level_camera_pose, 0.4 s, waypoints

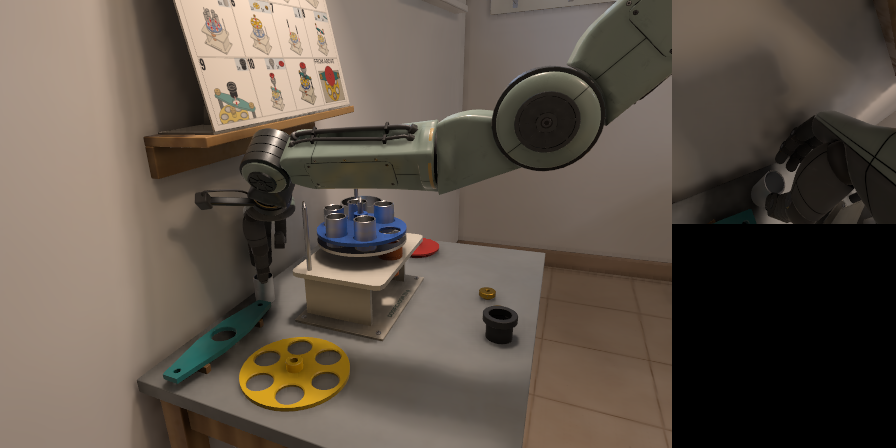R -155 323 737, -7 99 9, -19 -10 98, 41, tips 19 26 148, 31 86 150, 8 86 150, -14 48 80. Camera 397, -2 32 95, 100 6 0
R461581434493599509481490598041t500500500i500500500m500500500r500500500

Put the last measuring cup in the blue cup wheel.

R461586434493599508481490598028t500507500i500494500m500494500r500500499
